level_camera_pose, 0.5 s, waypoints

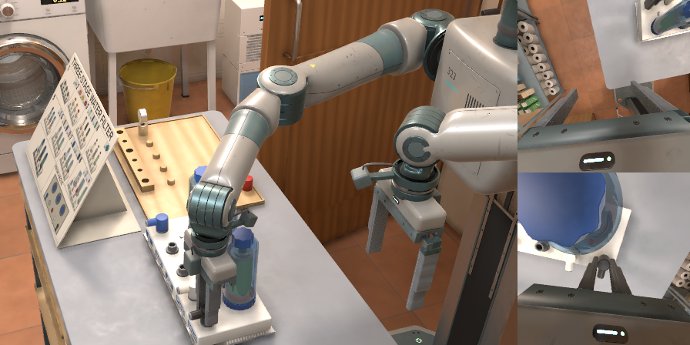R -37 1042 1031, -1 100 0, 47 0 -88, 27. L 266 803 901, 0 100 0, -34 0 94, 128. Base. Camera 1110, 3 57 82, 100 -6 0
R491761508499600500547500412027 L567701475500600500466500594128 B500500500

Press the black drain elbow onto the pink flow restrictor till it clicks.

R491766509500600500547500412001 L566701475500600500466500594128
